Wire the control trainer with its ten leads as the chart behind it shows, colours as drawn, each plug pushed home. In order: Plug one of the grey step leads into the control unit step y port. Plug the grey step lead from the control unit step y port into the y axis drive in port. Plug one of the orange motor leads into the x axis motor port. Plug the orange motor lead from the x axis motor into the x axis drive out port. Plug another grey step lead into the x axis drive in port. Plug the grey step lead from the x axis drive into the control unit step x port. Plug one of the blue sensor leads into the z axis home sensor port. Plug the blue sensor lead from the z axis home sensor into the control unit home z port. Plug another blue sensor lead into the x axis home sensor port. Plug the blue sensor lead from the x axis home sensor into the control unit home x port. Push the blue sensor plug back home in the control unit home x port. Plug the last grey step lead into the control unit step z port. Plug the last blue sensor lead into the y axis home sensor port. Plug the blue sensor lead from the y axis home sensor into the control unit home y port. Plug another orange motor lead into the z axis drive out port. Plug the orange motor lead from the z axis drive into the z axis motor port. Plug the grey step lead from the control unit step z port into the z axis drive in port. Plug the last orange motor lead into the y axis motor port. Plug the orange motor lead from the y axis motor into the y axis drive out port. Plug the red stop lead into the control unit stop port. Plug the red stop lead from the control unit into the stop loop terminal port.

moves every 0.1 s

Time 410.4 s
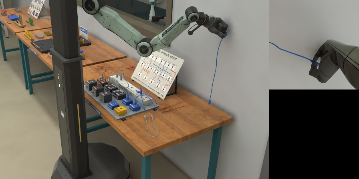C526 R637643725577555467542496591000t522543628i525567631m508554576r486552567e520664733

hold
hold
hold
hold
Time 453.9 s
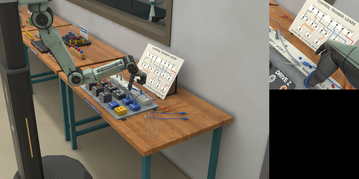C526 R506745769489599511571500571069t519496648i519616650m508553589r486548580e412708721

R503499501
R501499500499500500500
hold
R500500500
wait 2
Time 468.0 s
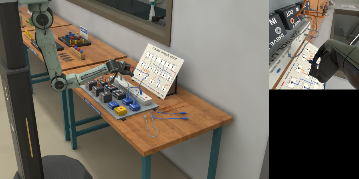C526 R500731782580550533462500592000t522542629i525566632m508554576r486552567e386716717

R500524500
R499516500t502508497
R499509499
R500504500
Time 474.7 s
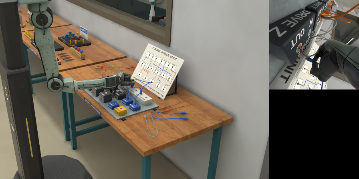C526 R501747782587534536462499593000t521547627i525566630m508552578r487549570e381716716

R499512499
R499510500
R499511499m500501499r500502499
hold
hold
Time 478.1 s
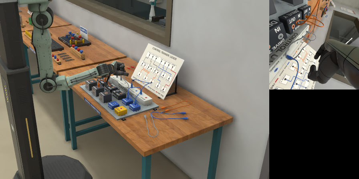C526 R490722777587535535463499593013t522533629i523580631m508552590r487548580e371716713

R504467493503504505500
R506470491505505507500
R507476488506506509500
R508482485507508510500
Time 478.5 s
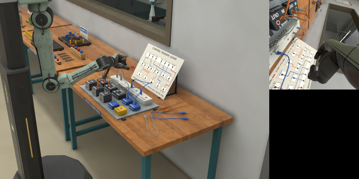C526 R492710773585541532470489595013t522533629i523580631m508552590r487548580e376716714

R509486484507508511500
R509489484507508511500
R509491485507509511500
R508493485507508510500
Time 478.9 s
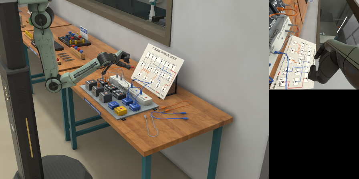C526 R496705766581553526485475596013t522533629i523580631m508552590r487548580e380716714

R506494488506507509500
R505496490504506507500
R504497494503504505500
R502499497502502503500
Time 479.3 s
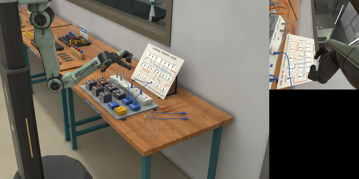C526 R498704761577559524496468595013t522533629i523580631m508552590r487548580e383716714

R501500498
hold
hold
hold
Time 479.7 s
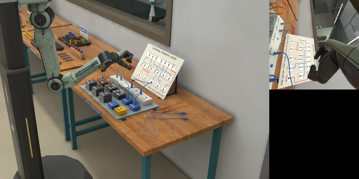C526 R499703761576561524498466594013t522533629i523580631m508552590r487548580e384716714

B496500500
B486500500
B477500500
B476500500
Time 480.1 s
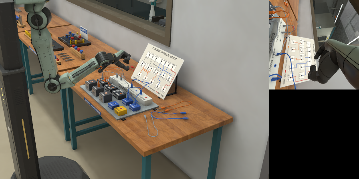C526 R493703757576561523498467594013t522533629i523580631m508552590r487548580e379716711

B484500500
hold
hold
hold
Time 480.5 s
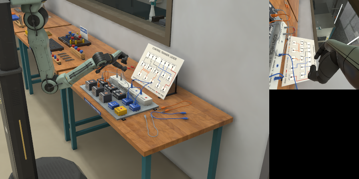C526 R491704756576561523498467594013t522533629i523580631m508552590r487548580e375716709

hold
hold
hold
hold
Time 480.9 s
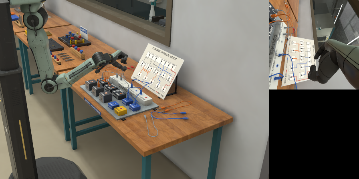C526 R490703755576561524498466594013t522533629i523580631m508552590r487548580e375716709

hold
hold
R499499499
R501498498501501501500
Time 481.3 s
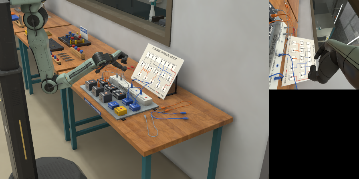C526 R490703755576561523498466594013t522533629i523580631m508552590r487548580e375716709

R503497495501502502500
R505496491502503504500
R507495487504504506500
R510495482506506509500
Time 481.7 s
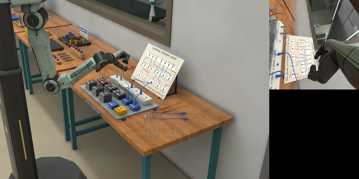C526 R492702752573564523504463593013t522533629i523580631m508552590r487548580e378716709

R511496479507508512500
R512498478508510513500
R513500477508510513500
R513501475508510512500
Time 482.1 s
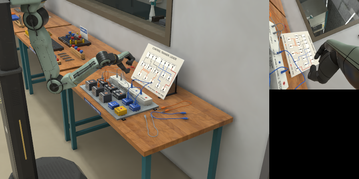C526 R498701741562576522526454585013t522533629i523580631m508552590r487548580e385714707

R513503475508510512500
R513504476508509513500
R513505476508509513500
R513507475507510513500
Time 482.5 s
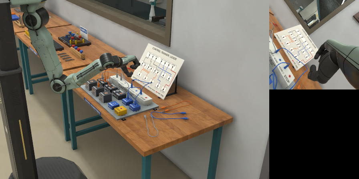C526 R503704730549584524547452574013t522533629i523580631m508552590r487548580e391713704

R513508475507510513500
R513509475508510512500
R513511475508510513500
R513512476508509513500
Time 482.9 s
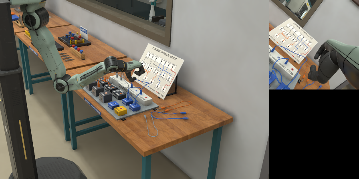C526 R509709719535589529567455559013t522533629i523580631m508552590r487548580e397711701

R513513476507509512500
R512515476507510512500
R512517475508510513500
R512521476508510513500
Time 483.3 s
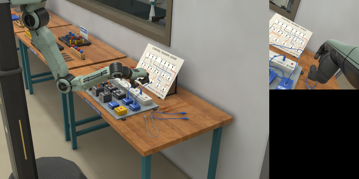C526 R514716708521591536582464543013t522533629i523580631m508552590r487548580e403708696

R512523477507510512500
R512528477507510513500
R511531478507509513500
R510536480507509512500
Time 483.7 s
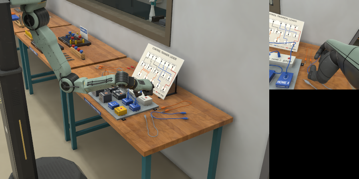C526 R519729699508589545593477528013t522533629i523580631m508552590r487548580e408705692

R510541481507509511500
R508545484506508509500
R506545488504507507500
R504541491502505505500
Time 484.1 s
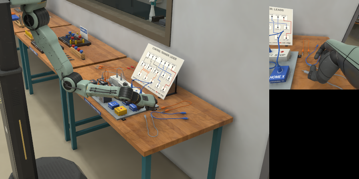C526 R522748693501585552598489516013t522533629i523580631m508552590r487548580e413702688

R503534494501503503500
R501524497
R501513499499501500500
R500506500
